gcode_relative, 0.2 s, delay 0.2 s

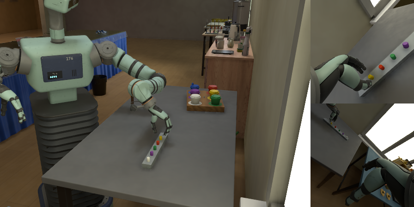R 511 -237 214, 0 0 -100, 82 57 0, 81, tips 13 -10 103, 18 89 104, 3 90 105. L 558 299 56, 0 0 -100, -66 -75 0, 29, tips 13 -18 104, 20 -60 105, 5 -60 106. Base. Camera 1475 -204 575, -83 43 -35, 46 89 0

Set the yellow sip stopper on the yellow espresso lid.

T2 G91 G1 X0.8 Y0.0 Z-11.3 A0.0 B0.0 C0.0 S19.9
T2 M100 (middle) 0.0 1.0 0.8
